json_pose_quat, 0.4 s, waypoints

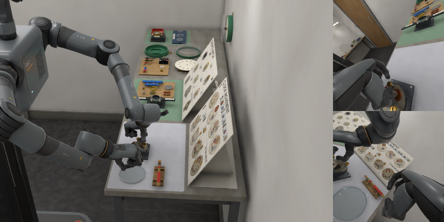R 520 -212 112, 29 9 -95, 91 29 31, 11, tips 17 27 107, 26 66 109, 6 43 75, -13 40 66. L 502 31 50, 0 0 -100, 74 -67 0, 12, tips 18 -27 108, 26 -66 109, 6 -44 72, -13 -40 64. Base. Camera 684 -1331 1092, -3 84 -55, 100 4 1
{"right": {"position": [0.520, -0.212, 0.112], "rotation": [0.092, 0.583, 0.798, 0.124], "gripper": 0.011, "thumb": [0.017, 0.027, 0.107], "index": [0.026, 0.066, 0.109], "middle": [0.006, 0.043, 0.075], "ring": [-0.013, 0.040, 0.066]}, "left": {"position": [0.502, 0.031, 0.050], "rotation": [0.002, -0.915, -0.404, -0.002], "gripper": 0.012, "thumb": [0.018, -0.027, 0.108], "index": [0.026, -0.066, 0.109], "middle": [0.006, -0.044, 0.072], "ring": [-0.013, -0.040, 0.064]}, "base": [0.000, 0.000, 0.000]}

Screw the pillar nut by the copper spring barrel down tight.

{"right": {"index": [0.026, 0.065, 0.108]}, "left": {"position": [0.502, 0.031, 0.065], "gripper": 0.011, "index": [0.025, -0.066, 0.109], "middle": [0.006, -0.044, 0.074], "ring": [-0.013, -0.040, 0.066]}}
